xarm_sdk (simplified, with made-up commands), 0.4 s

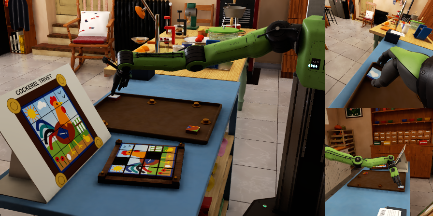R 295 -815 53, 9 -37 -92, -93 -36 5, 55, tips 15 12 124, 23 82 126, 6 82 125, -10 40 66. Base. Camera 1528 234 605, -78 -50 -37, -54 84 1
arm.set_servo_cartesian([294.7, -814.9, 52.9, 176.9, -22.2, -67.7])
arm.set_gripper_position(491)
arm.move_thumb(15.1, 11.8, 124.4)
arm.move_index(23.5, 82.4, 125.6)
arm.move_middle(6.2, 82.2, 125.2)
arm.move_ring(-9.9, 40.1, 66.5)
base.move(0.0, 0.0, 0.0)

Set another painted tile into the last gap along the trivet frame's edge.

arm.set_servo_cartesian([294.2, -815.7, 26.8, 177.6, -22.6, -67.9])
arm.set_gripper_position(490)
arm.move_thumb(15.1, 11.6, 124.4)
arm.move_index(23.5, 82.0, 125.6)
arm.move_middle(6.1, 82.3, 125.2)
arm.move_ring(-9.8, 40.1, 66.6)
